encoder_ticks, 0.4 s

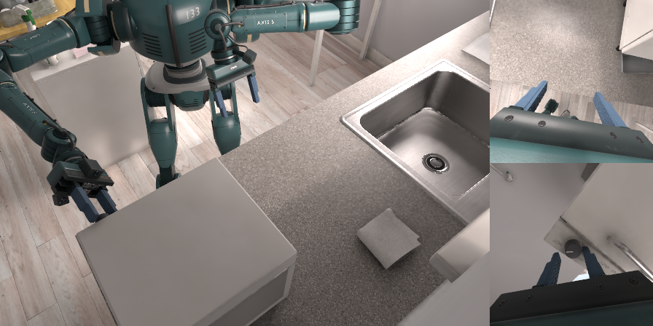R joints 102 44 -109 89 -23 -13 -110, 690 -137 252, 85 52 -5, -35 49 -80, 42. L joints 114 42 -89 133 92 -101 115, 363 158 184, 37 18 -91, 44 -90 0, 88. Torso joints 400. Base. Camera 1064 92 848, -61 7 -79, 13 99 -2
3212,2550,811,3058,1791,1902,794,42,3347,2522,1031,3557,3100,899,3358,88,400,0,0,2048

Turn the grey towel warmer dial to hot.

3084,2567,979,3042,1883,1929,986,28,3345,2521,1029,3553,3098,900,3355,88,400,0,0,2048
